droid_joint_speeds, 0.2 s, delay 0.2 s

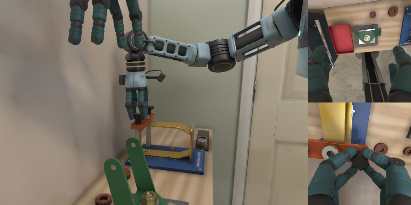R joints 59 28 -59 83 -118 103 121, 522 -155 173, -4 -1 -100, -24 97 0, 8, tips 21 -11 132, 19 13 130, -19 15 133, -19 -12 129. L joints 111 43 -91 107 -71 98 -25, 428 143 379, 0 0 -100, 0 -100 0, 112, tips 19 66 131, 19 -66 131, -19 -66 131, -19 66 131. Torso joints 831. Base. Camera 227 471 349, 35 -91 -20, -93 -36 1

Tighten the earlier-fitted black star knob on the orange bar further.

[0.08, 0.00, 0.04, 0.05, 0.06, 0.12, 0.01, 0.64, -0.003, 0.012, 0.000, 0.000, 0.011, -0.002, 0.000, -0.010, -0.002, 0.000, -0.010, 0.001, 0.00, 0.00, 0.00, -0.01, 0.00, 0.00, -0.01, 0.00, 0.000, 0.000, 0.000, 0.000, 0.000, 0.000, 0.000, 0.000, 0.000, 0.000, 0.000, 0.000, 0.000, 0.000, 0.000, 0.00]
